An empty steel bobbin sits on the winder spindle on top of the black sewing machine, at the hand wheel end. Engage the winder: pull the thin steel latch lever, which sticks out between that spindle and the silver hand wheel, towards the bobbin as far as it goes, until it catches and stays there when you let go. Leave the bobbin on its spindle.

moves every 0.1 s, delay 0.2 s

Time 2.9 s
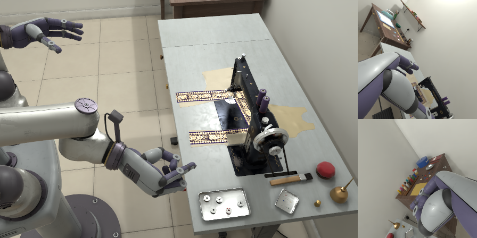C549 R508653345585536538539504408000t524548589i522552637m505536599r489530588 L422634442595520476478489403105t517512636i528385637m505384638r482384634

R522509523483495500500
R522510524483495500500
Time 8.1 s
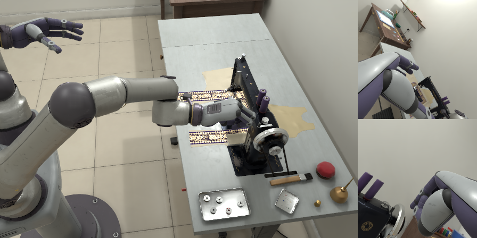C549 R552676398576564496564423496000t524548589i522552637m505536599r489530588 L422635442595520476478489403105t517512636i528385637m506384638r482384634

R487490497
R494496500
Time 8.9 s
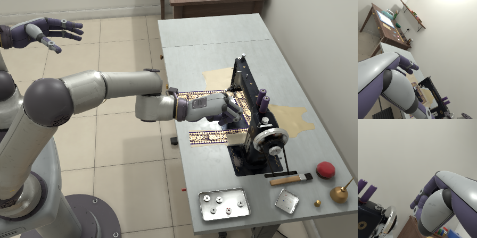C549 R543669395576565496564424496000t524548589i522552637m505536599r489530588 L422635442595520476478489403105t517512636i528385637m506384638r482384634

hold
hold
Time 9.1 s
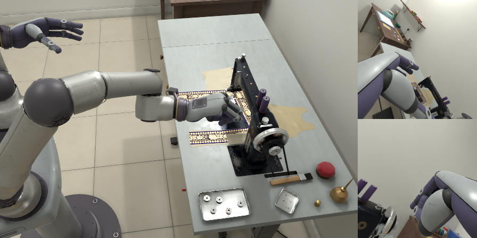C549 R543669395576565496564424496000t524548589i522552637m506536599r489530588 L422635442595520476478489403105t517512636i528385637m506384638r482384634

hold
hold
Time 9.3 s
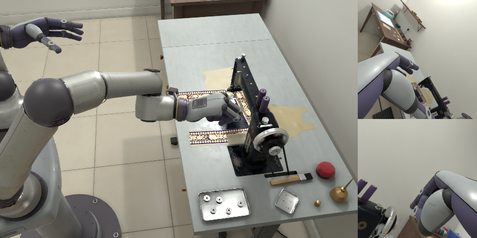C549 R543669395576565496564424496000t524548589i522552637m505536599r489530588 L422635442595520476478489403105t517512636i528385637m506384638r482384634

done
